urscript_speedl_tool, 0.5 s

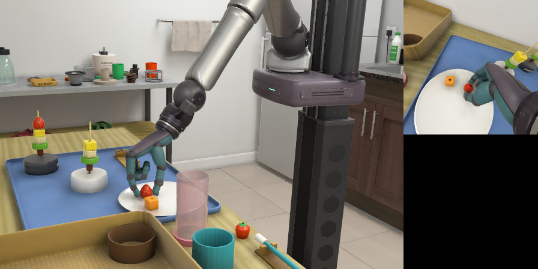R -111 394 955, 9 94 -33, -97 0 -25, 13, tips 15 27 125, 15 67 126, 6 44 74, -9 40 66, -21 39 60. Camera 420, 1 27 96, 100 -3 0

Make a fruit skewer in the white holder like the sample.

speedl(in_tool([0.009, 0.002, -0.033, 0.00, 0.00, 0.02]), a=5)
rq_move(255)
set_thumb([0.002, 0.013, -0.004])
set_index([0.002, -0.011, -0.004])
set_middle([0.000, 0.000, -0.012])
set_ring([0.000, 0.000, -0.009])
set_little([-0.001, 0.000, -0.010])
